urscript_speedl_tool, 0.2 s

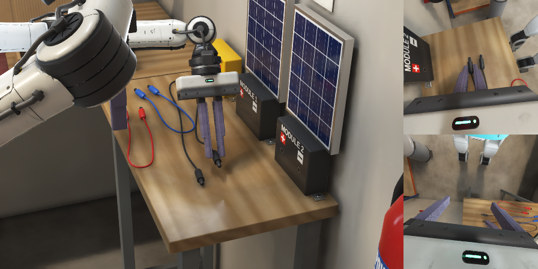R -145 482 917, 0 100 0, -27 0 96, 128. L 32 717 1137, 11 86 -49, -97 0 -23, 16. Camera 767, 0 51 86, 100 -1 0

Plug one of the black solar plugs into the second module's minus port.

speedl(in_tool([0.000, 0.000, 0.000, 0.00, 0.00, 0.00]), a=5) # right
rq_move(0) # right
speedl(in_tool([-0.154, 0.003, -0.159, 0.30, -0.48, -0.56]), a=5) # left
rq_move(255) # left
